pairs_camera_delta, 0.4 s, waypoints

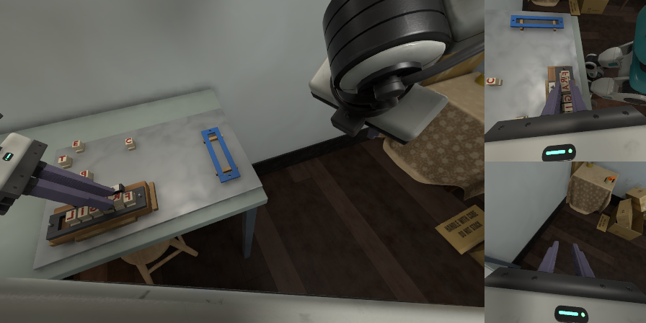R 218 -67 357, 49 7 87, 68 59 -43, 35. L -282 75 403, 56 44 70, 39 60 -69, 21. Base. Camera 443, 0 -59 -80

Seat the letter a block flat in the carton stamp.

L: position x=-1 y=+0 z=-1 rotation rx=+1.5 ry=+0.4 rz=-0.3 grip=-21 | base forward=+0 left=+0 turn_left=+0.0
